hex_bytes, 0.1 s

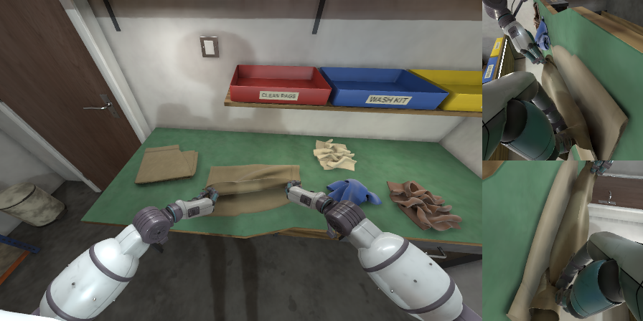R 253 606 431, 20 48 86, -97 -2 24, 0, tips 24 60 151, 29 79 153, 7 54 151. L -146 600 386, 4 45 89, -100 1 4, 0, tips 22 -51 151, 25 -70 155, 6 -64 153. Base. Head 6 46. Camera 1469, 0 72 70, 100 0 0

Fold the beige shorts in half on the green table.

8067FF7FD800800800FF18008008008008008008008008008088037FC800800800FFF800800800800800800800800800800800800800800
